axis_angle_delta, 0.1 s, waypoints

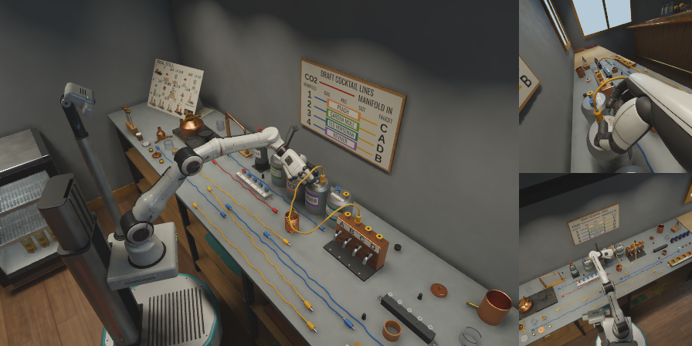R 893 56 1009, 74 -17 -65, -18 -98 5, 19, tips 24 38 154, 24 95 156, 9 61 105, -14 57 94, -30 56 83. Base. Camera 412 -1142 2029, 13 78 -61, 98 -21 -6

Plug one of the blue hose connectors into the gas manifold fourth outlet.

position: -3.4 0.1 0.5; rotation: 0.82 0.55 -0.16 0.8; gripper: 1.8; thumb: 0.0 0.0 0.0; index: 0.0 0.0 0.0; middle: 0.0 0.0 0.0; ring: 0.0 0.0 -0.1; little: 0.0 0.0 0.1
base: 0.0 0.0 0.0
